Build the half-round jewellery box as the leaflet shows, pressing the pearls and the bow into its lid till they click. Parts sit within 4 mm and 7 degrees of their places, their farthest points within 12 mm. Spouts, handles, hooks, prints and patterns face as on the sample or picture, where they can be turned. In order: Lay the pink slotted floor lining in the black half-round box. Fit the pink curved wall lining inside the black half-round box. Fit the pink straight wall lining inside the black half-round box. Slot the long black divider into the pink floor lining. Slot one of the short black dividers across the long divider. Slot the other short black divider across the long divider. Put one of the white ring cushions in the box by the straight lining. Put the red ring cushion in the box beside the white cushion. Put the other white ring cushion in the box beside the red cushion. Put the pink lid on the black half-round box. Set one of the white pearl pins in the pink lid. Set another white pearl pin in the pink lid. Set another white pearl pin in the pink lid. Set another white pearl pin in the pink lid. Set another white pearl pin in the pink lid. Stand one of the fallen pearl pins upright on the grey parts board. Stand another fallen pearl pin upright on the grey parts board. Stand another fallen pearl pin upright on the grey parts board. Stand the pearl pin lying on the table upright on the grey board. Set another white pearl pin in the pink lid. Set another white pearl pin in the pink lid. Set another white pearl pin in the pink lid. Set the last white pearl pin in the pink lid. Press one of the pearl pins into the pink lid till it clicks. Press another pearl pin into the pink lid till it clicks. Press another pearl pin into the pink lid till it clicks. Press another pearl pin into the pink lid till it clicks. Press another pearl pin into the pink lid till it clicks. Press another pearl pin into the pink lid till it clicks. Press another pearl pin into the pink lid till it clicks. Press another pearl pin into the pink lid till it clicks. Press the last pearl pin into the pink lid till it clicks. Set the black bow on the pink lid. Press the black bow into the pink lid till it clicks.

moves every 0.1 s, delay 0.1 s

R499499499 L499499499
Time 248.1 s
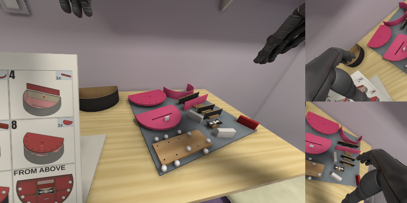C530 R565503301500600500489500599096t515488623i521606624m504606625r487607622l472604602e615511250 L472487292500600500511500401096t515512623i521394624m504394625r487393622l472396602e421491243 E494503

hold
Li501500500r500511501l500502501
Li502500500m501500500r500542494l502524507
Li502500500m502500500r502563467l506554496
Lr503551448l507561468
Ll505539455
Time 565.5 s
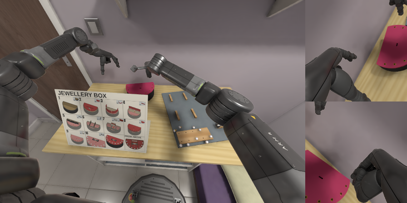C547 R491590393493595530478469593000t521544580i517547624m506544575r490540566l478539560e559564303 L432581399500600499442499419096t515513623i523396625m506394626r490460566l479461559e400540305 E509542

R501482499e486491493 L502480499e509496503
R501482499e486490492 L502480500e510496503
R501480499500500500500e484489492 L502480499e511496503
R501484499e483491491 L501484499e512497503
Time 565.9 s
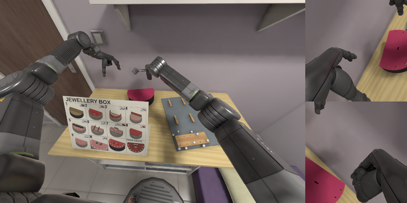C545 R492592398493595531479469593000t521544580i517547624m506544575r490540566l478539560e553570303 L432582403500600499442499419096t515513623i523396625m506394626r490460566l479461559e405550311 E509542

Re484498492 Le511503504
hold
hold
R501498499500500500500
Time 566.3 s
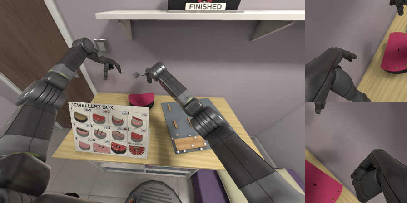C544 R492595400493595530478469593000t521544580i517547624m506544575r490540566l478539560e550576303 L432586405500600499442499419096t515513623i523396625m506394626r490460566l479461559e408557313 E509542

hold
hold
R501497498
R502498499
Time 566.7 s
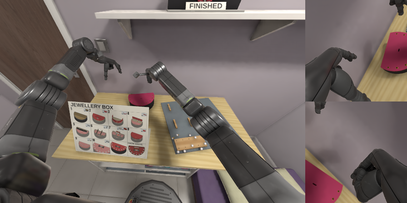C544 R492595400493595530478469593000t521544580i517547624m506544575r490540566l478539560e550576302 L433586405500600499442499419096t515513623i523396625m506394626r490460566l479461559e408556313 E509542

R504498499 B500501501
R507498498500501501500 B500501503
R509498497 B501502505
R512499497500502500500 B501503507
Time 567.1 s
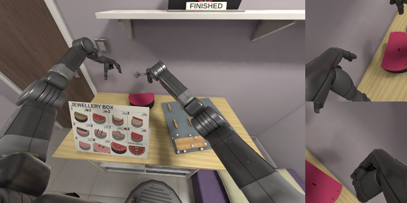C544 R494595400493595530479469593000t521544580i517547624m506544575r490540566l478539560e551576302 L433586405500600499442499419096t515513623i523396625m506394626r490460566l479461559e408556313 E509542

R514499498 B501504508
R515498497500502500500 B501505509
R519498496500502500500 B501505511
R522499496500503500500 B501506512
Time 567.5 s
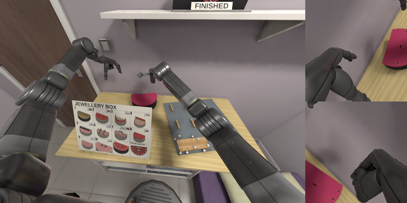C544 R499595399493595530481469593000t521544580i517547624m506544575r490540566l478539560e555578302 L432586405500600499442499419096t515513623i523396625m506394626r490460566l479461559e408556313 E509542

R525499496500503500500 B501506513
R527498495500503500500 B501507515
R528498495500503500500 B501508516
R530498494500504500500 B502509517
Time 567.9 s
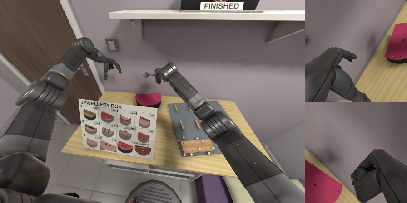C544 R508595398495595530485469594000t521544580i517547624m506544575r490540566l478539560e561581301 L432586405500600499442499419096t515513623i523396625m506394626r490460566l479461559e407556313 E509542

R531499493500504500500 B502509518
R533499493500504500500 B502509520
R536499492500504500500 B501510521
R537499491500504500500 B501510521
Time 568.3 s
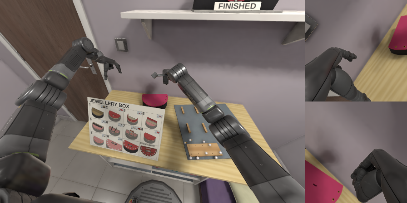C544 R521595396496595531490469595000t521544580i517547624m506544575r490540566l478539560e570584299 L432586405500600499442499419096t515513623i523396625m506394626r490460566l479461559e408556313 E509542

R538499489500505500500 B502510522
R539499489500505500500 B502511523
R539499489500505500500 B502511524
R539499488500505500500 B502512524
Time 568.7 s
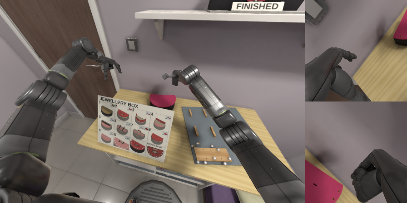C544 R536595393498595531496469595000t521544580i517547624m506544575r490540566l478539560e580587295 L432585405500600499442499419096t515513623i523396625m506394626r490460566l479461559e407556313 E509542

R539499486500505500500 B502512524
R541499485499505500500 B502512524
R541499484499505500500 B502511525
R542498484500505500500e527501484 B502512525
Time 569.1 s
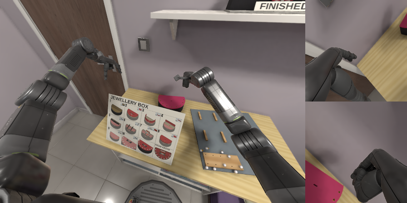C544 R552595388501595531503469595000t521544580i517547624m506544575r490540566l478539560e590590289 L432586405500600499442499419096t515513623i523396625m506394626r490460566l479461559e407556313 E509542

R541499483500505500500 B502512525
R539499483500505500500 B503512524
R538499482500505500500 B503511524
R539499482500505500500 B502512524
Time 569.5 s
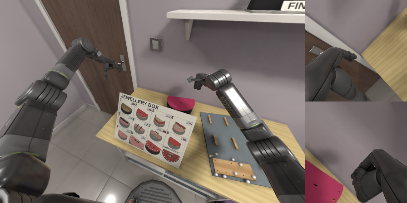C544 R568594382503595531510469595000t521544580i517547624m506544575r490540566l478539560e601591282 L432585405500600499442499419096t515513623i523396625m506394626r490460566l479461559e407556313 E509542

R537499482500505500500 B501511524
R536499480500505500500 B502511524
R534499480500505500500 B502511523
R534499482500505500500 B502511522
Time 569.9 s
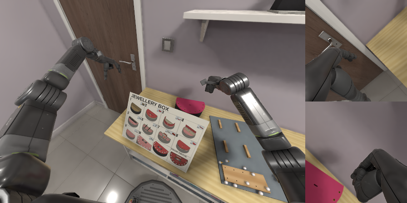C544 R583595375505595531516469594000t521544580i517547624m506544575r490540566l478539560e609592273 L432585405500600499442499419096t515513623i523396625m506394626r490460566l479461559e407556313 E509542

R532499482499504500500 B502510521
R530499482500504500500e517495480 B502509520
R529499482500504500500 B502509519
R527499482500504500500 B501509518
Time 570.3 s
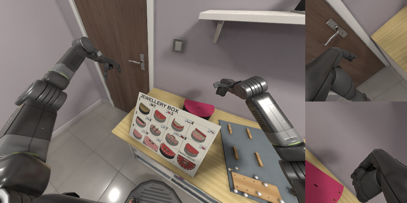C544 R597595367507595530522469592000t521544580i517547624m506544575r490540566l478539560e616591265 L432585405500600499442499419096t515513623i523396625m506394626r490460566l479461559e407556313 E509542

R524499483500504500500 B501508517
R521499484500503500500 B501508515
R521499485500503500500 B502507514
R519499487500503500500 B502506513
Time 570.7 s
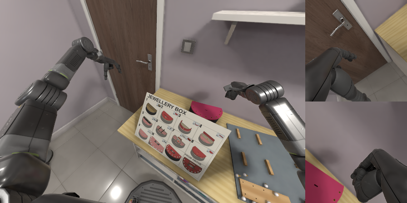C544 R607595361508595530527469591000t521544580i517547624m506544575r490540566l478539560e622590257 L432585405500600499442499419096t515513623i523396625m506394626r490460566l479461559e407556314 E509542

R517499488 B501505512
R514499489500502500500 B501505511
R512499489 B501504509
R510498491500502500500 B501504507
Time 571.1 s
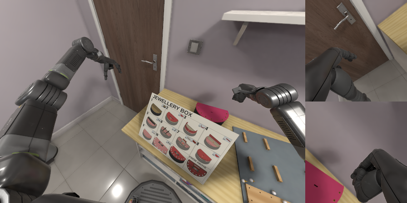C544 R614595356509595529530469590000t521544580i517547624m506544575r490540566l478539560e625588251 L432585405500600499442499419096t515513623i523396625m506394626r490460566l479461559e407556314 E509542

R508499493 B500503505
R505499495 B500502504
R504499496 B500501503
hold
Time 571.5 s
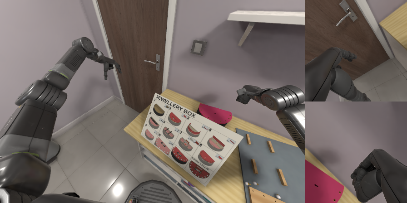C544 R617595354510595529532469590000t521544580i517547624m506544575r490540566l478539560e627587248 L432585405500600499442499419096t515513623i523396625m506394626r490460566l479461559e407556314 E509542

hold
hold
hold
hold
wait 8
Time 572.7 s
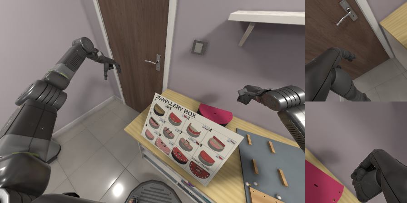C544 R618595354510595529532469590000t521544580i517547624m506544575r490540566l478539560e627587248 L432585405500600499442499419096t515513623i523396625m506394626r490460566l479461559e407556314 E509542

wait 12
E497500
E481501
E452501
E418501
E388501
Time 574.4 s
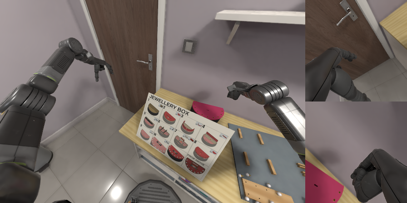C544 R603595366507595530521469593000t521544580i517547624m506544575r490540566l478539560e624587262 L413585397500600499451499413096t515513623i523396625m506394626r490460566l479461559e398556303 E503543

E368502
E361502
E370502
E392502
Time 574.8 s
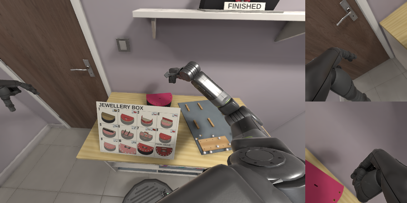C544 R517595400490595529470469590000t521544580i517547624m506544575r490540566l478539560e589587321 L339585327500600499504499400096t515513623i523396625m506394626r490460566l479461559e375556239 E471543

E426501
hold
hold
hold
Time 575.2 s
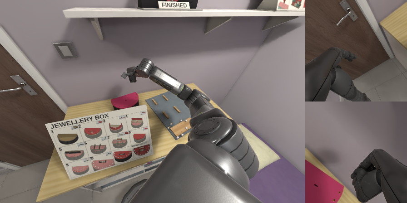C544 R464595396481595525443469577000t521544580i517547624m506544575r490540566l478539560e557587345 L317585272501600499535499406096t515513623i523396625m506394626r490460566l479461559e379556200 E453543

hold
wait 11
Ri500502501
Rt499500511i499512503m500500506
Rt497488533i500532504m499506526
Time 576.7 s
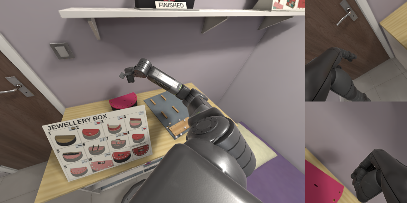C544 R462595396481595524443469576000t521544581i517549625m506544575r490540566l478539560e555587345 L316585270501600499535499407096t515513623i523396625m506394626r490460566l479461559e379556198 E453543

Rt495462543i503546502m499531545
Rt495449531i504543498m500556542l501500500
Rt497456511i506529495m500548524
Rt499476498i505513496m502532504
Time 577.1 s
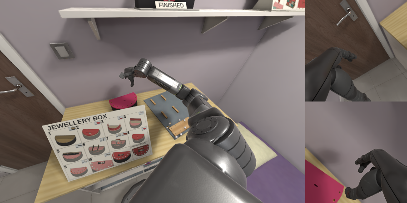C544 R462595396481595524443469576072t516503626i520596627m505583625r490540566l478539560e555587345 L316585270501600499535499407096t515513623i523396625m506394626r490460566l479461559e379556198 E453543

Rm501515499
hold
hold
R504496497500499500500t500509501i500498499m500493500
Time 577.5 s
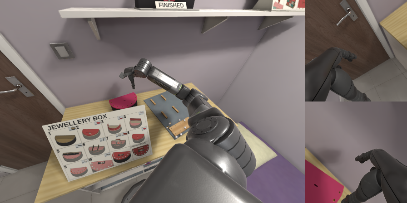C544 R462595396481595524443469576096t515488623i524601626m506606625r490540566l479539560e555587345 L316585270501600499535499407096t515513623i523396625m506394626r490460566l479461559e379556198 E453543

R508493493500497499500t500515501i500493499m500487500
R517493486500493498500t499516501i500490500m500487500
R526496478500489497500t499514500i500489500m500487500
R535496471500486497500t500514500i500487500m500488500
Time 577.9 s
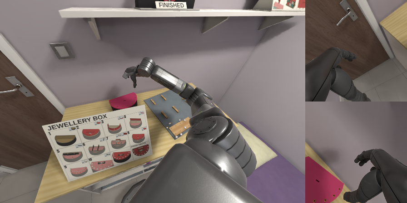C544 R467593392481595523437470572075t515504624i524593625m506593625r490540566l479539560e560585345 L317585270501600499535499407096t515513623i523396625m506394626r490460566l479461559e379556198 E453543

R538496467500485496500t500514500i500488500m500488500
R531497472499487496500t500513500i500489500m500488500
R521498481499491497500t500510500i500488500m500488500e533447490
R514498487500493498500t500509500i500488500m500488500
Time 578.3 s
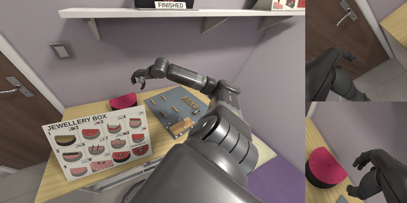C544 R479592381482596520424474559043t515520624i524578626m506578625r490540566l479539560e580570340 L316585270501600499535499407096t515513623i523396625m506394626r490460566l479461559e379556199 E453543

R512498487500494499500t500508500i500488500m500488500e517406488
R512499485500494499500t500503499i500497499m500498499e506407485
R517499483500493498500t502520494i499489497m500490497r500500498l500500498e501427481
R527502476500488497500t500502500i500496500m500497500r500500499l501500500e503436472
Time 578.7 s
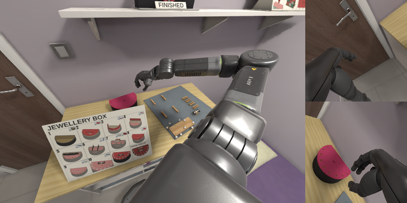C544 R486592375483597519417476550020t515531623i523565624m506566624r490540566l479539559e588531333 L316585270501600499535499407096t515513623i523396625m506394626r490460566l479461559e379556199 E453543

R536507469500485496500t500499501i500498501r500500501e498432465
R541512466500484496500t500500501i500500501m500499500r500500501
R539516465500484496500t503525490i498488496m500488495r500501498l500501498
R536520466501484496500t500504499i500497499m500498499r500500499l499500500
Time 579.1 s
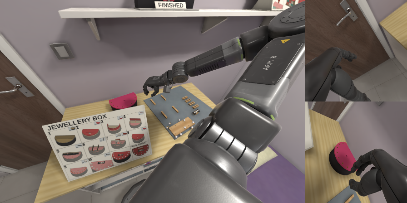C544 R499596364484597516408480534013t516534623i523562625m506562624r490540566l479539560e585509323 L316585270501600499535499407096t515513623i523396625m506394626r490460566l479461559e379556199 E453543

R535525466500484496500t499491503i501503501m500503502r500500501
R535529468500484496500l500500501
R535532470500485496500r500500501
R533534471500486496500l501500500
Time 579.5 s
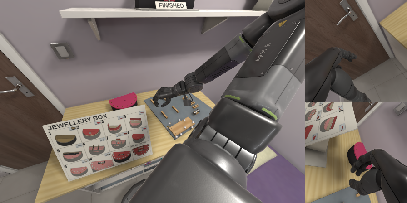C544 R514606351487598514402485513015t515532624i524562625m506562625r490540566l478539559e576497318 L316585270501600499536499407096t515513623i523396625m506394626r490460566l479461559e379556199 E453543

R532536471500486496500
R530537472500487496500
R530536473500487496500
R531537473500487495500
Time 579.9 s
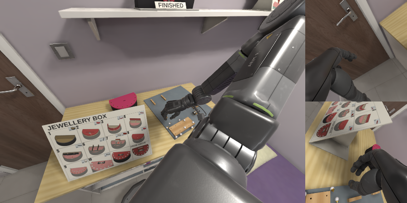C544 R528623338489599512401490492017t515530625i524562625m506562625r490540566l479539559e581506324 L316585270501600499535499407096t515513623i523396625m506394626r490460566l479461559e379556199 E453543

R530535473501487496500
R526532476501489497500
R521527480501491497500
R513521487500494498500
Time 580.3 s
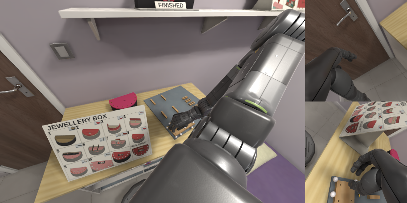C544 R538635330491599512403494478017t515530625i524562625m506562625r490540566l479539559e584513327 L316585270501600499535499407096t515513623i523396625m506394626r490460566l479461559e379556199 E453543

R506515494500497499500
hold
R500502499
hold
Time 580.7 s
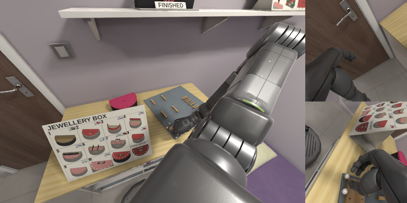C544 R541641327492599512404496473017t515530625i524562625m506562625r490540566l479539559e586519329 L316585270501600499535499407096t515513623i523396625m506394626r490460566l479461559e379556199 E453543

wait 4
R499499500
R498499500
hold
hold
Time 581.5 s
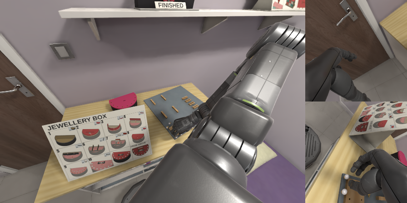C544 R541641327492599512404496474017t515530625i524562625m506562625r490540566l479539559e586519329 L316585270501600499536499407096t515513623i523396625m506394626r490460566l479461559e379556199 E453543

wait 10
R500503499
R499507497
R499511497
R499512497500500499500
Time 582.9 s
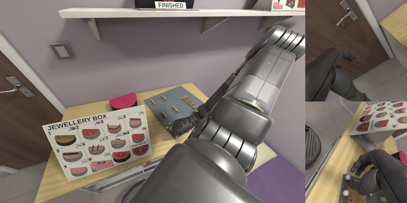C544 R540643327492599512404495474017t515530625i524562625m506562625r490540566l479539559e587521329 L316585270501600499535499407096t515513623i523396625m506394626r490460566l479461559e379556199 E453543

R499511498
R500508499
R500504500
hold
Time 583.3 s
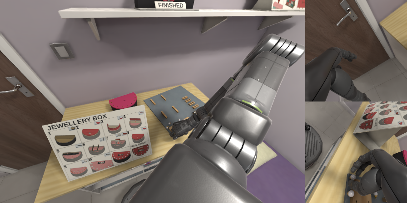C544 R540647326493599511404496474017t515530625i524562625m506562625r490540566l479539559e588526330 L316585270501600499535499407096t515513623i523396625m506394626r490460566l479461559e379556199 E453543

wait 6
Rt500502500
Rt500507500i500495500m500496500
hold
Rt500506500i500495500m500495500
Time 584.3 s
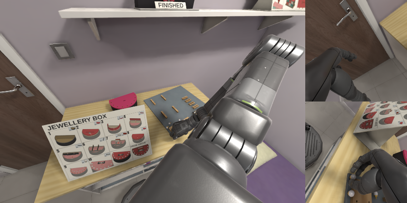C544 R540647326493599511404496474011t515534625i524560625m506560625r490540566l479539559e589527331 L316585270501600499535499407096t515513623i523396625m506394626r490460566l479461559e379556199 E453543

Rt500504500i500495500m500495500
Rt500501499m501500500
Rt500506498i499498499m500499499r500500499
Rt501510496i499498498m500497498r500500497l500500497
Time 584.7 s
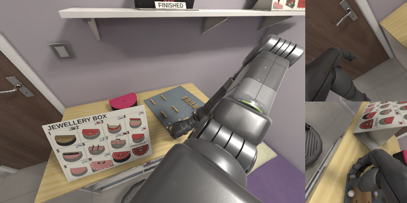C544 R540647326493599512404496474007t515535625i524556626m506558626r490540566l479539559e589527331 L316585270501600499535499407096t515513623i523396625m506394626r490460566l479461559e379556199 E453543

Rt501509498i499499499
Rt501506498m500497498r500500497
Rr500500497l501501498
hold
